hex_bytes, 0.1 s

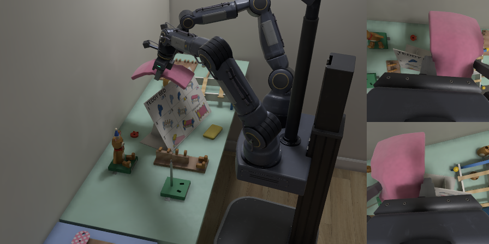R -66 894 1772, -37 93 -2, 32 14 94, 0. L -111 892 1639, -29 93 24, 32 -14 94, 0. Base. Camera 1191, 0 57 82, 100 0 0

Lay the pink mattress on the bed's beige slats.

800805800800800800FFF800805801800800800FFF8007FC7FA
